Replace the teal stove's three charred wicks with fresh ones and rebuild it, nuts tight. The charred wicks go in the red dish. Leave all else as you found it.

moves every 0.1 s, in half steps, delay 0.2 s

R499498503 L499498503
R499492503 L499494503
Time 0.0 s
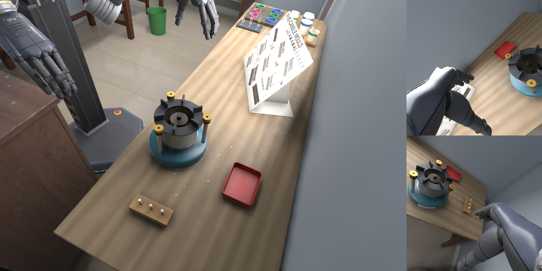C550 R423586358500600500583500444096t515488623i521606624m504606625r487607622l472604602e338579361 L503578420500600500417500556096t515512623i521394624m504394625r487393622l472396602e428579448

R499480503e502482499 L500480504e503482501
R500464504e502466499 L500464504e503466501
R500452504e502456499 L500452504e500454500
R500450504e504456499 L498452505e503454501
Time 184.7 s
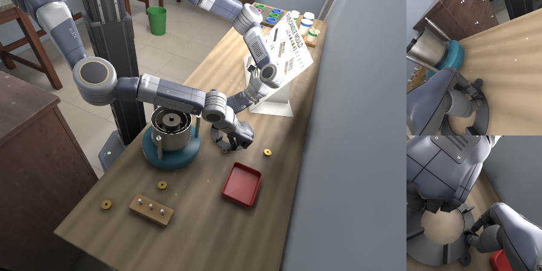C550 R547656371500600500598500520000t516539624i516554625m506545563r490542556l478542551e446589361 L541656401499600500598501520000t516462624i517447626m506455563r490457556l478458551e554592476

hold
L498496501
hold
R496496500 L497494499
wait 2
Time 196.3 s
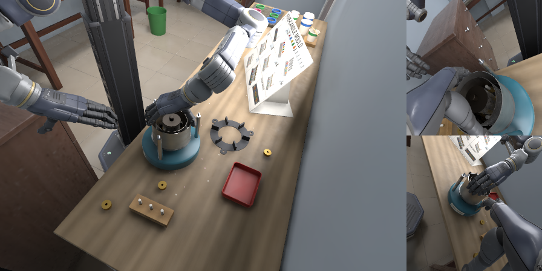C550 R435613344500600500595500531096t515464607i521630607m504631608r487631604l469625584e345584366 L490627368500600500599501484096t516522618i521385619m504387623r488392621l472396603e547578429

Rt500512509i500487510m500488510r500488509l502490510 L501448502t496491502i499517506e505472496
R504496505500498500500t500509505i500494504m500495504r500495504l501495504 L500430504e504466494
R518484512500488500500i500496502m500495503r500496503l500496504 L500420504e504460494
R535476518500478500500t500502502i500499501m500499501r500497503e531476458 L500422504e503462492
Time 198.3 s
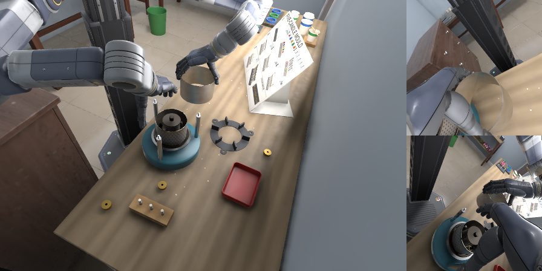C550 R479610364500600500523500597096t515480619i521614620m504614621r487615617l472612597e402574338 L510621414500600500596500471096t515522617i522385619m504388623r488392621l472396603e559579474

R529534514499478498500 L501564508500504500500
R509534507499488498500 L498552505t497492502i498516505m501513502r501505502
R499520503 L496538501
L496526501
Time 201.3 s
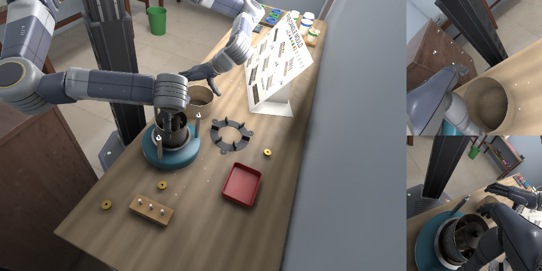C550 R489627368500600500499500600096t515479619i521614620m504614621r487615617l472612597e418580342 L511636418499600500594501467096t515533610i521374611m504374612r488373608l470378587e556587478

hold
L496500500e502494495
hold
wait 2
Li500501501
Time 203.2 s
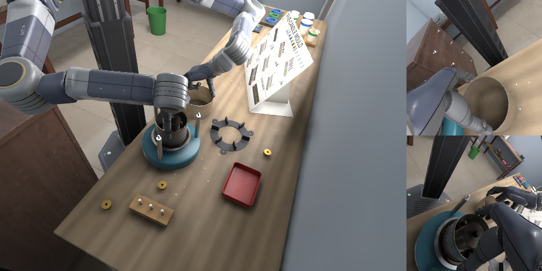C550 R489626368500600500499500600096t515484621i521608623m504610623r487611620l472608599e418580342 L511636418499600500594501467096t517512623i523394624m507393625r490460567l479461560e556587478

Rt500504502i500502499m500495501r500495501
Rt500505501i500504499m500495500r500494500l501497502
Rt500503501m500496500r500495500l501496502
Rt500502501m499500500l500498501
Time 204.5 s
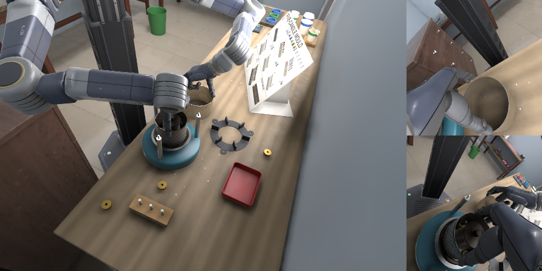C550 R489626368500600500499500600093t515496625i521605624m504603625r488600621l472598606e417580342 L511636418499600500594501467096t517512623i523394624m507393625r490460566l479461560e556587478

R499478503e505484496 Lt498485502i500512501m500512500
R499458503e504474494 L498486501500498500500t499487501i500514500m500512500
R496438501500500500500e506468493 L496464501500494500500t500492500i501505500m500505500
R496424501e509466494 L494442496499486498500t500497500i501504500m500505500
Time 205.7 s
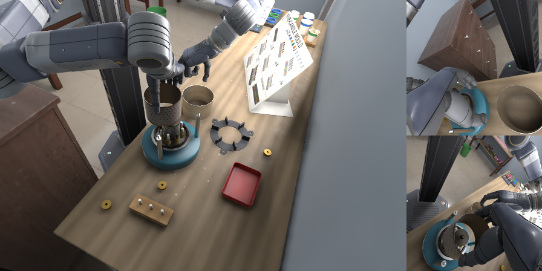C550 R483596361500600500511500599093t515495624i521604625m504603625r487599622l472597606e412566338 L504610402500600500600500506065t515493625i523413626m506412625r490460565l479461559e560577469

R433512434500534500500e415510503 L462500418498464501500
R441530442500534500500e428524509 L465504421499466498500
R449552451500536500500e432534514 L468508424497470499500
R459570460500536500500e438540518 L472514434498474501500
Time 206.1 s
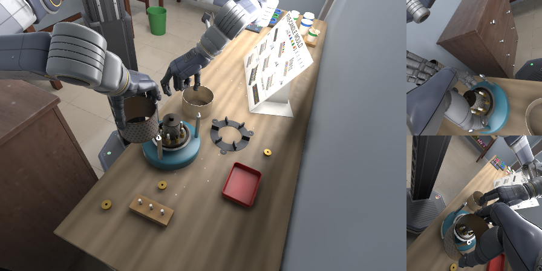C550 R468597346500600500537500593093t514495624i522604625m504602626r488598622l472597606e393567338 L496609384500600501595500532069t515496624i523411626m506411625r490460566l479461560e559572456

R469582469500536500500e449550522 L476518445498478501500
R479588478500534500500e456552526 L484522463497486499500
R484592487498534501500e463552527 L492530484499492498500
R489590494498532501500e470550527 L499526496
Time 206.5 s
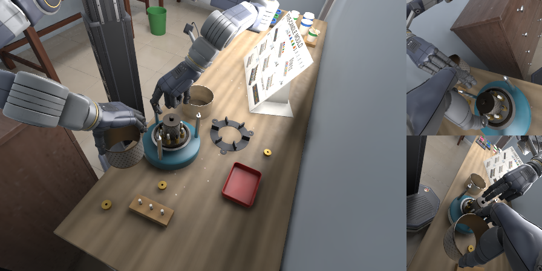C550 R460614337500600500561500580093t514495624i522604625m504602626r488598622l472597606e379576342 L490612369500600500587500549069t515496624i523411626m506411625r490460566l479461560e557571445

R495584498500526500500e478546526 L499512503
R497572499500522500500e485538523 L500502504
R498558501498518501500e490530519
R499544503498510501500e495524515
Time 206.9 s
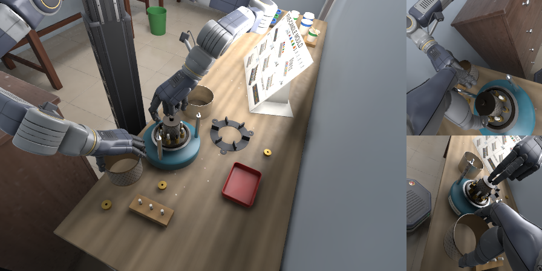C550 R458634335500600500577500564093t514495624i522604625m504602626r488598622l472597606e372587348 L489617368500600500586500551069t515496624i523411626m506411625r490460566l479461560e556572443

R499532503e501518508
R499520503t501534501i498484504r500497500e501510504
Re501504502
hold
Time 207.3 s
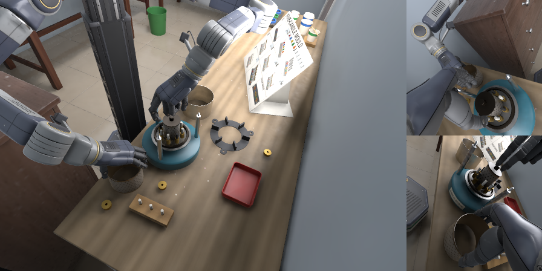C550 R457643335499600500581501559093t514495624i522604625m504602626r488598622l472597606e370593351 L490617368500600500586500551069t515496624i523411626m506411625r490460566l479461560e556572443

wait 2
R501500502500500500500
hold
R499500503
hold
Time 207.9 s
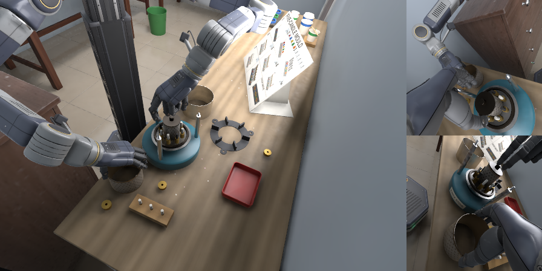C550 R457644335500600500581500559094t514494624i521604625m504602626r487598621l472597606e370593351 L490617368500600500586500551069t515496624i523411626m506411625r490460566l479461560e556572443

hold
Rt502526502i498488503m501490500r500498500 L501510504
Rt500509501i499496501m500497500r500499500l500501500 L503522503
Rt500499500i500501500m500501500r500501500 L503528503
R501498502t499498500i500502499m500502500r500503500l500502499 L501528504
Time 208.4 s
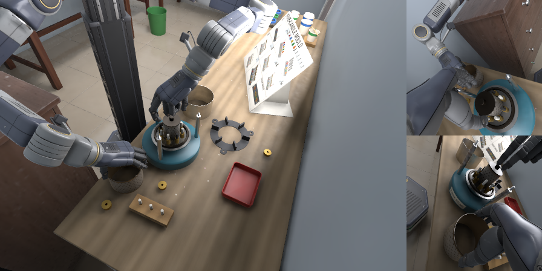C550 R457644335500600500581500559094t515494624i521604625m504602626r487598621l472597606e370593351 L490618368500600500586500551069t515496624i523411626m506411625r490460566l479461560e556573443

R500488500t500498500i500504499m500504500r500504500l500503499 L499528503
R501476502t500498500i500505498m500505499r500505500l500503498 L499528503
R499466503t500490495i500513493m500511495r500514495l501510494 L501524502
R499464503t501490495i500507496m500508496 L501518502
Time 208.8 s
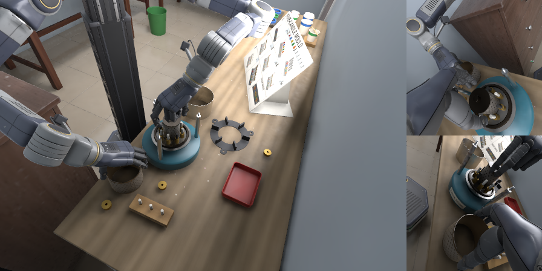C550 R457643335500600500581500559096t514490624i521605624m504604626r487601621l472600605e370593351 L490624368500600500586500551069t515496624i523411626m506411625r490460566l479461560e555577444

R501474502i500503498m500505497r500508497l500508495e499482492 L499510503
Rl499505497
Rl499503497
hold
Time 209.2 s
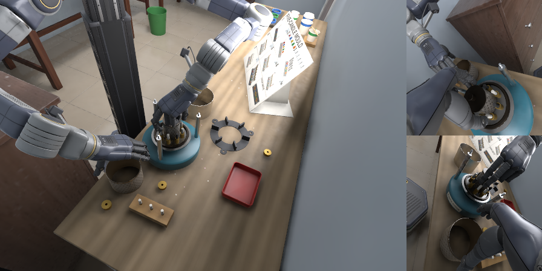C550 R457636335500600500581500559096t515480619i521615619m504614621r487614617l473608599e370590350 L490628368500600500586500551069t515496624i523411626m506411625r490460566l479461560e555579444

hold
Rl499503497
hold
R501500504
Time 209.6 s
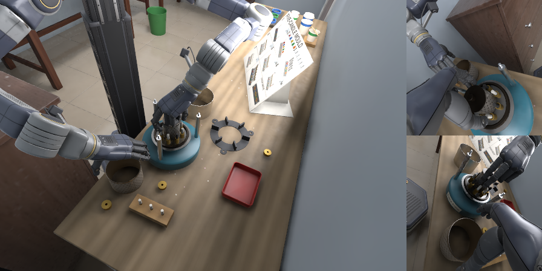C550 R457636335500600500581500559096t515480619i521614620m504614621r487615617l473609599e370589350 L490628368500600500586500551069t515496624i523411626m506411625r490460566l479461560e555579445

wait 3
Ri500499500m500499500
Rt500502501i499497501m500484502r500492502l499501499
Rt500505503i497495503m500453492r500459500l501482508
Rt500507504i495494503m502439469r502432475l504446501
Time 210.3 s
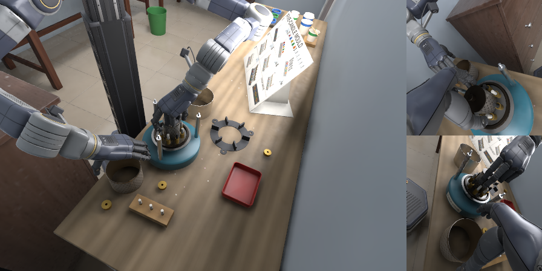C550 R458636335500600500581500559096t515480619i521613620m504613621r487614617l472609599e370590350 L490628368500600500586500551069t515496624i523411626m506411625r490460566l479461560e555579445

Rt500506503i496494502m503453456r503443454l507435472
Rm503479465r502472457l505457451
Ri499499501m501494484r501494478l502488464
Rm500498494l500500485
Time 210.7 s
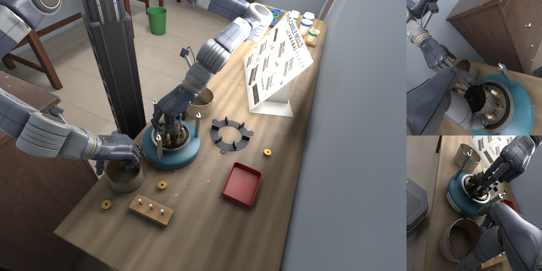C550 R458636335500600500581500559074t515487623i516606623m506546584r489543583l478542587e370590350 L490628368500600500586500551069t515496624i523411626m506411625r490460566l479461560e555579445

Rr501500498l500500496
Rm500500499r500500498
Rr500500498l500500498 Lt500495500i500502500m500504500
Rr500500498 Lt500487500i500510500m500512500
Rr500500498 Lt500487500i500510500m500512500
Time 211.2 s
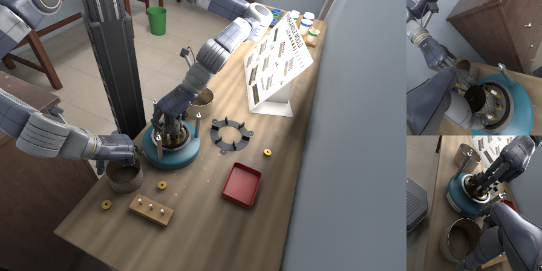C550 R458636335500600500581500559072t515487623i515606624m506543574r490540570l479539561e370590350 L490628368500600500586500551069t515496624i523411626m506411625r490460566l479461560e555579445

Rr500500498 Lt500495500i500510500m500505500
Rr500500498 Lt500502500i500505500
Lt500499500i500501500m500502500
Lt500492499i500502499m500504499r500500498l500500499
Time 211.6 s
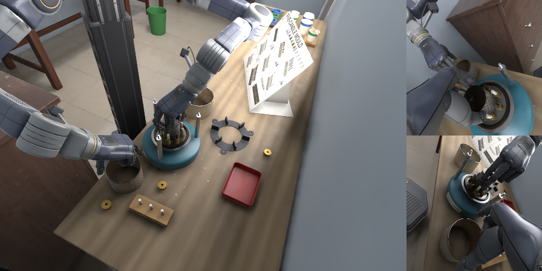C550 R458636335500600500581500559072t515487623i515606624m506543574r490540568l478539559e370590350 L490628368500600500586500551050t515486624i523421626m506421626r490460566l479461560e555579445

Lt501487499i500505499m500506499r500500497l501500497
Li499507499m500507499r500500497
Lt501487498i499508499m500508498r500500497l501499497
Lr500500497
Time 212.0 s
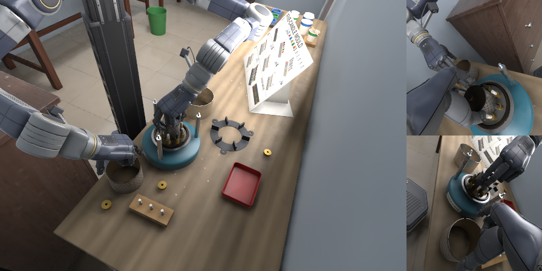C550 R458636335500600500581500559072t515487623i515606624m506543574r490540566l478539559e370590350 L490628368500600500586500551048t515485624i524422625m506422625r490460564l479461558e555579444

Lm500508498r500500497l500500498
Lr500500497l500500498
hold
Rt500511502i500490502 L501496502r500499497l500499498
Rt500518502i500483502 L501484502
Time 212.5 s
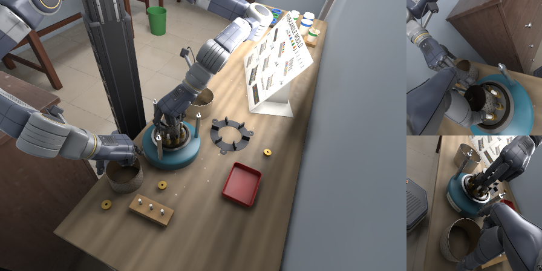C550 R458636335500600500581500559072t515487623i515606624m506543574r490540566l478539559e370590350 L490628368500600500586500551047t515485624i524422625m506422625r490460560l479460554e555579444

Ri500485501 L501466502
Rt500511500i500489500 L499448503r500499499l500499499e507470497
Rt500511500i500489500 L499436503e506466493
Rt500513500i500489500 L501432502e503468490
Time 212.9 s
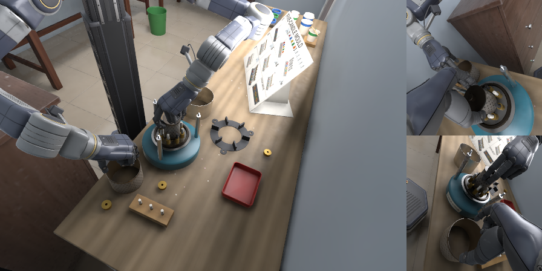C550 R458636335500600500581500559048t516503625i515590626m506543574r490540566l478539559e370590350 L490625368500600500586500551047t515485624i524423625m506422625r490459557l478459552e555578444

Rt500511500i500489500 L504438500r499499499l500500499e504468494
Rt500509500i500488500 L520454492e503478497
Rt500509500i500487500 L541470479e501488497
Rt500510500i500494500 L563484469e499498496
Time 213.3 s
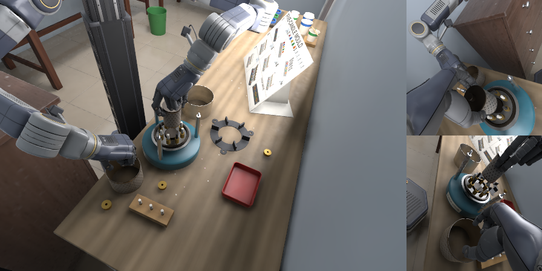C550 R458636335500600500581500559028t515517625i515576626m506543574r490540566l478539559e370590350 L491611368500600500586500551047t515485624i524423625m506422625r490458557l478458551e556570443

R501498502t500503500i500496500 L577498461e498502494
Rt500508498i501489498m500500499r500500499 L583514459e494512491
Rt500504500i500497500m499500500 L581530460e490518487
Rt500510497i501491497m500500499 L572548465e489520483
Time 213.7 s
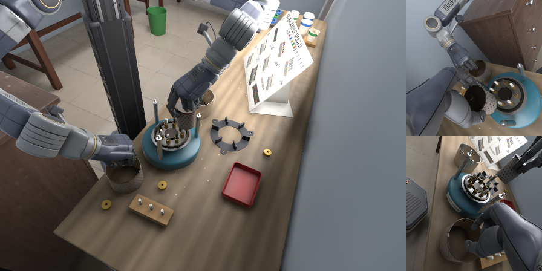C550 R458636335500600500581500559013t516527625i515566626m506543574r490540566l478539559e370590350 L504608361500600500586500551047t515485624i524423625m506422625r490458556l478459551e556569442

Rt499500500i499503500m500500501 L564564471e487526484
L549576477498500501500e485534484
R500494500r500500501 L535584484e485538489
R503482497500502500500 L522582491e485536489
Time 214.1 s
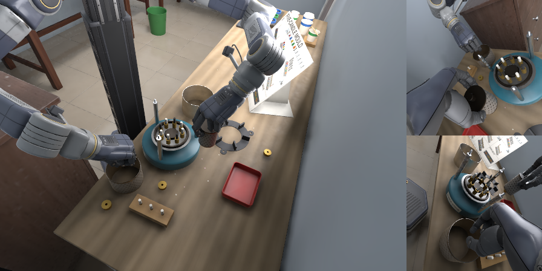C550 R458636335500600500581500559001t515535623i516557624m506543574r490540566l478539559e370590350 L520618353500600501586500551047t515485624i524423625m506422625r490458556l478459551e554574439

R507470491500504500500 L513574495
R518472476500506500500 L506562498
R529480459500510500500 L500550500
R540488443500512500500 L501536502
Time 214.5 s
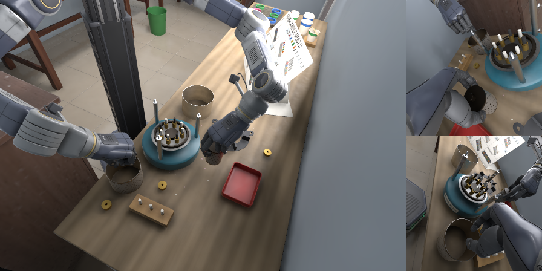C550 R459633334500600500582500558007t515531624i515562625m506544575r490540566l478539559e371588349 L526636350499600500586501551047t515485624i524423625m506423625r490458556l478459551e551582437

R544498436499514498500e553484477 L501524502
R541510441497512499500e553488481 L499510503
R534518450498510501500e551494487
R525530465498510501500e540504493
